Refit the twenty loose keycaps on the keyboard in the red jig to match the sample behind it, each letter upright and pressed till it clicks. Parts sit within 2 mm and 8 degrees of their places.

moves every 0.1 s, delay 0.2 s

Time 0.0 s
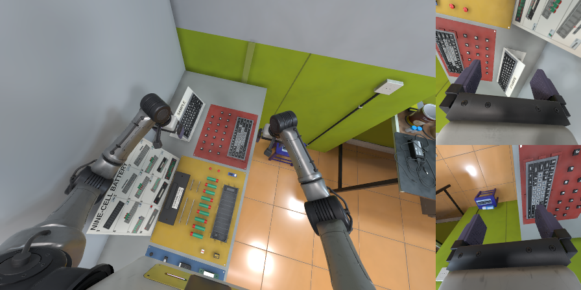C569 R559680326500600500403500526094e581635247 L448663330500600500403500526094e397637270

hold
B500500497
B500500491
B500500481
B500500471
B500500461
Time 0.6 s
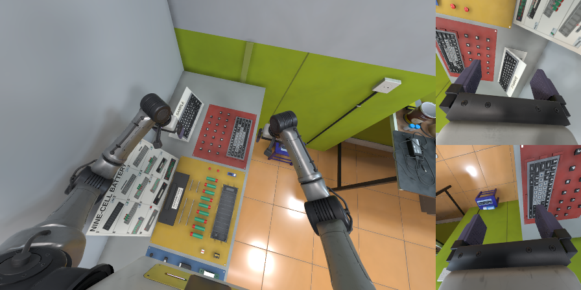C569 R561680325500600500404500527094e582635246 L450663331500600500404500527094e398637271

B500500453
B500500445
B500500438
B500500431
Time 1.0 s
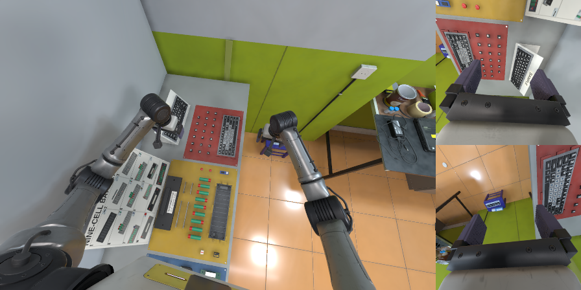C570 R566688321500600500404500528094e585643241 L455671328500600500404500528094e401645269

B500500426
B500500422
B500500418
B500500416
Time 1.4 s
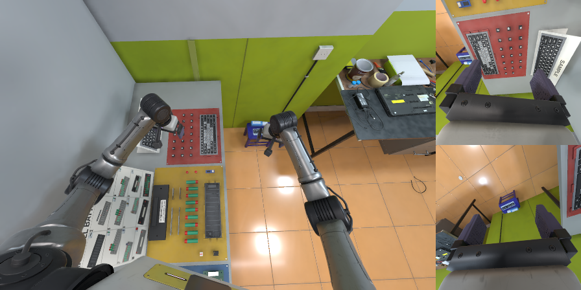C569 R569682319500600500406500534094e583636241 L459665332500600500406500534094e400639273

B500500415
B500500415
B500500417
B500500420
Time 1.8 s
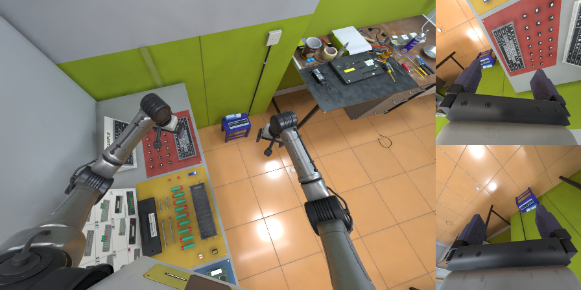C569 R569684323500600500405500532094e586638242 L458667333500600500405500532094e403641276

B500500423
B500500428
B500500434
B500500441
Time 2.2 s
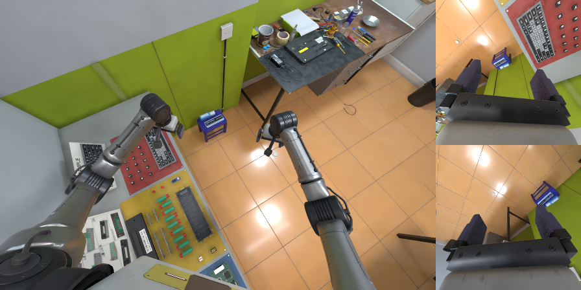C569 R566685319500600500405500531094e583640239 L455669329500600500405500531094e400642271

B500500449
B500500457
B500500466
B500500476
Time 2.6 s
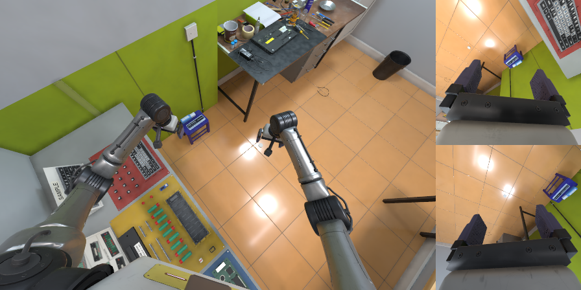C569 R571685322500600500405500531094e588640243 L460668332500600500405500531094e404642274

B500500486
hold
hold
hold
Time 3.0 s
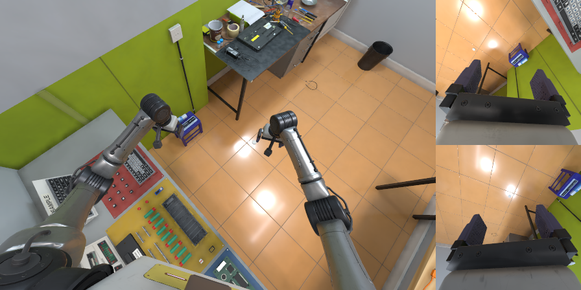C568 R559680325500600500403500525094e581635246 L448663328500600500403500525094e397637268

hold
hold
R500502500 L500502500
R500507500e500507500 L500507500e500507500
R500513500e500514500 L500513500e500514500
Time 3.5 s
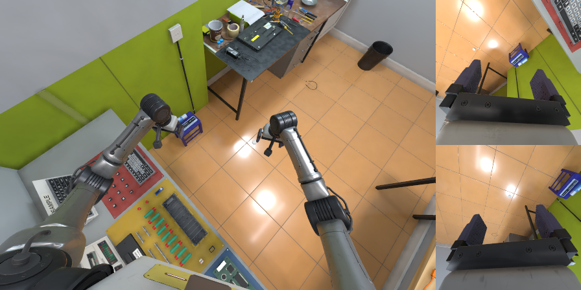C568 R559681325500600500403500525094e581635246 L447664328500600500403500525094e396637267

R500518499e500520500 L500518499e500520501
R500522500e500522500 L500522500e500521500
R500528500e499523500 L500528500e500523499
R500528500e499523500 L500528500e500523498
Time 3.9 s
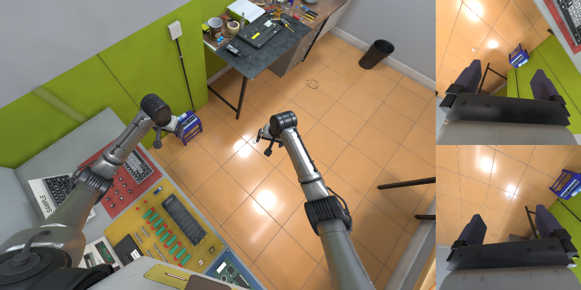C569 R559687325500600500403500525094e581639246 L448669328500600500403500525094e397642268

R500524500e500522500 L500524500e500522499
R500521500e500522500 L500521500e500522500
R500521500e500522500 L500521500e500522500
R500520500e500522500 L500520500e500522500
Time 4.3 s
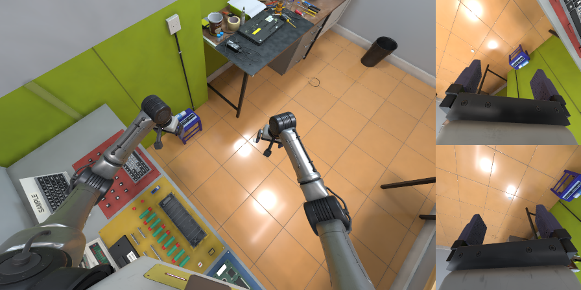C568 R559686325500600500403500525094e581638247 L448669329500600500403500525094e397640268

R500521500e500521500 L500521500e500522500
R500521501e500521500 L500521500e500521500
R500522500e500521500 L500522500e500521500
R500521500e500521500 L500521500e500521500
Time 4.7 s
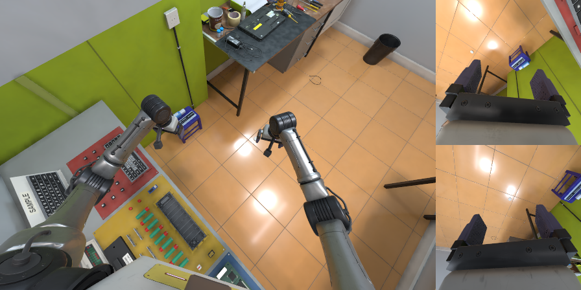C568 R560686327500600500403500526094e582639248 L449669330500600500403500526094e398642269

R500520500e500521500 L500520500e500521500
R500520500e500521500 L500520500e500521500
R500521500e500521500 L500521500e500521500
R500521500e501521500 L500521500e500521500
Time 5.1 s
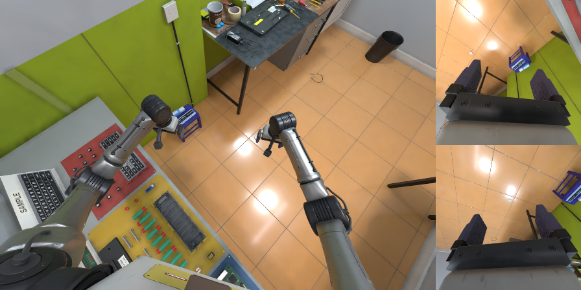C569 R558685325500600500404500527094e578639245 L447668330500600500404500527094e395641269

R500519500e501521500 L500520500e500521501
R500516500e501521500 L500516500e500520502
R500510500e501515500 L500510500e500515502
R500505500
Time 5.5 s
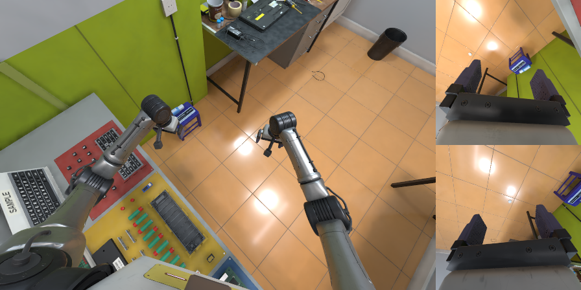C568 R563684327500600500403500526094e584637248 L451667331500600500403500526094e400640271

L500501501
hold
hold
hold
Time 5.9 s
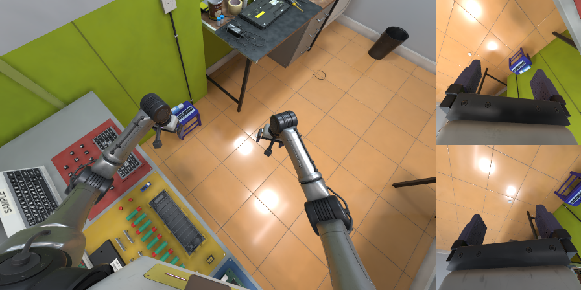C569 R562681325500600500403500526094e584635246 L451664328500600500403500526094e400638268

L492502499500495500500e490496498
L482504498500490500500e479490497
L469506497500486500500e466484493
L459508495500484500500e464485486
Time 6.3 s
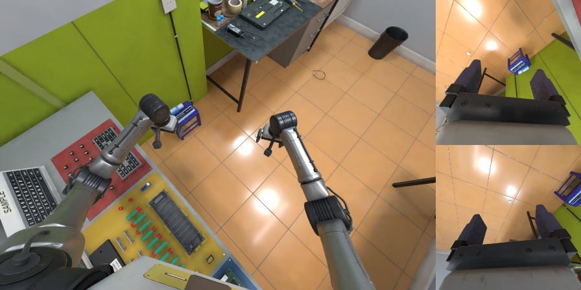C569 R562681324500600500403500526094e584635245 L448664328500600500402500519094e396636267

R500500500 L450510494500482500500e466488478
L444512494500480500500
L438514494500479500500
L434514493500479500500
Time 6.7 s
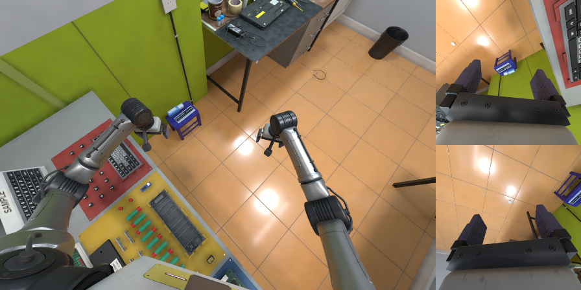C569 R562681324500600500403500526094e584635245 L425669326500600500401500489094e381630259

L432513493500479500500
L433513493500479500500
L436513494500479500500
L440513494500480501500
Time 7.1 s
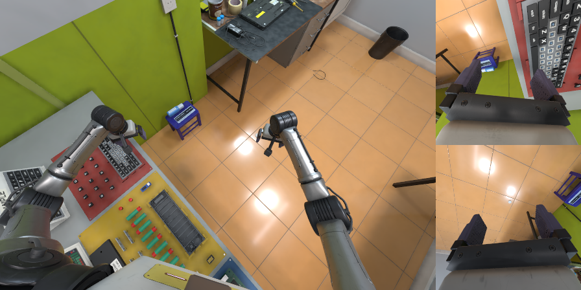C569 R562681324500600500403500526094e584635245 L400674323501600500407500463094e370625247

L446511494500481501500
L454509495500482501500
L466507496500485500500
L477505498500488500500
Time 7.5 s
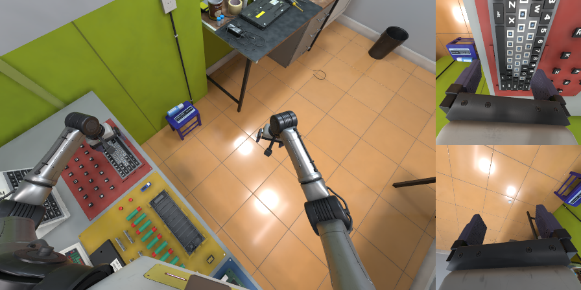C569 R562681324500600500403500526094e584635246 L376679320500600500423500437094e365621241

L488503499500493500500
hold
hold
hold
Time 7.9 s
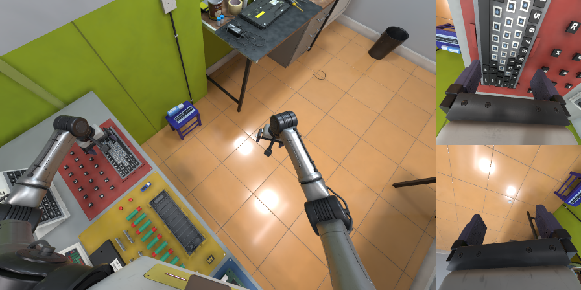C569 R562681324500600500403500526094e584635246 L371680320500600500428500430094e365621239

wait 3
L489502501500500501460
L476505501500500501460
L460507503500500500460
L450509503500500500460
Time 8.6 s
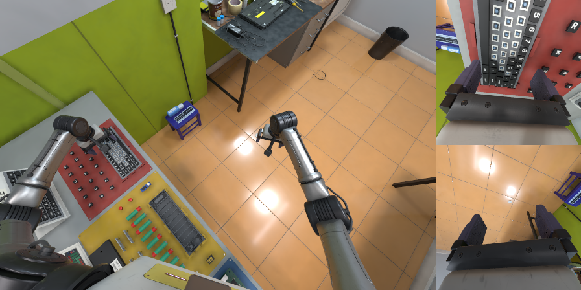C569 R562681324500600500403500526094e584635246 L368681320500600500428500430094e364621240

L445510504500500500460
L447510503500500500460
L456508503501500501463
L468506502
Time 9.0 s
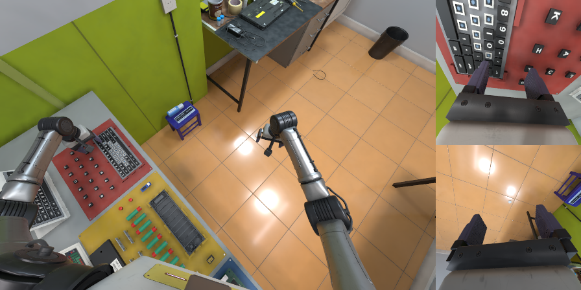C569 R562681324500600500403500526094e584635245 L348685322500600499428500430059e364618245

L483505500
L494504500
hold
hold
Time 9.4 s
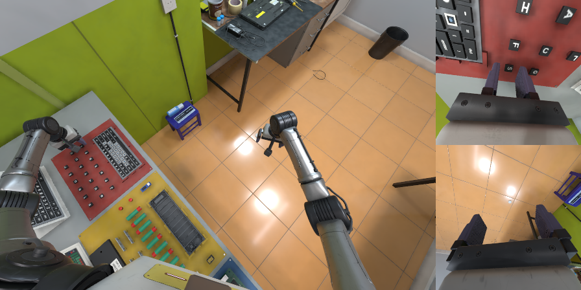C569 R562681324500600500403500526094e584635245 L336687322500600500428500430027e365617249

hold
hold
L501505500
L501508500499500499500
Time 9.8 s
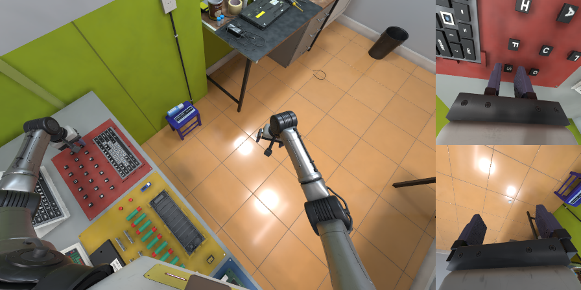C569 R562681324500600500403500526094e584635246 L336687322499600500428500430027e365618249

L501508500
L500504500500499500483
L500502500
L500501500500500500500
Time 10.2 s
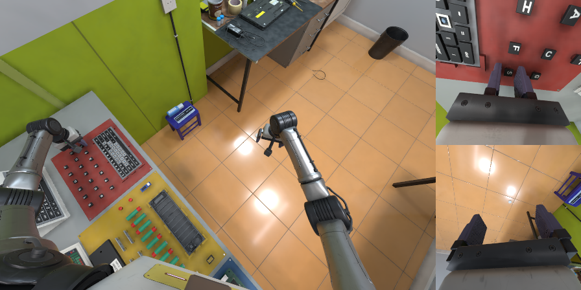C569 R562681324500600500403500526094e584635246 L337690322500600500428500430027e366619250

hold
hold
hold
L500499499
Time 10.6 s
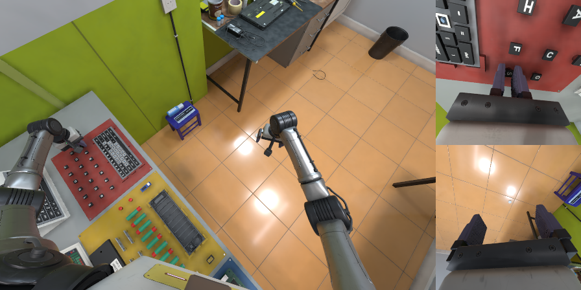C569 R562681324500600500403500526094e584635246 L337690322500600500428500430015e366619250

L500494500
L501490500
L509490497
L519493493
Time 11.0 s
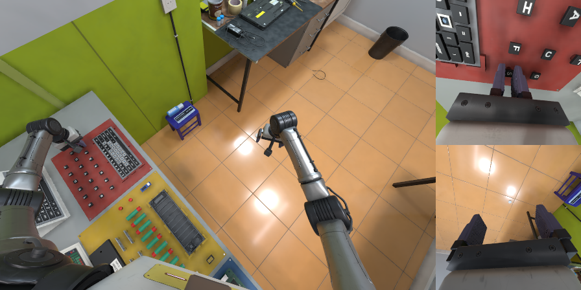C569 R562681324500600500403500526094e584635246 L337688322500600500428500430015e365618250

L533495488
L544497484
L553499481
L559500479
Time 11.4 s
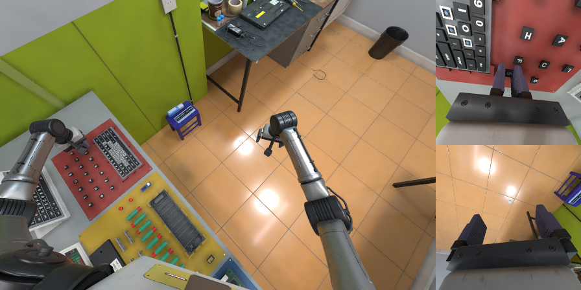C569 R562681324500600500403500526094e584635246 L352685317500600500428500430015e363619240

L562500478
L561501479
L557502480
L550504483
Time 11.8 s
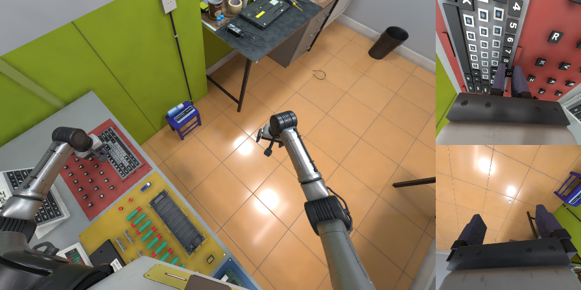C569 R562681324500600500403500526094e584635246 L377685308500600500428500430015e364623230

L539505487
L528506490
L514505495
L505505498
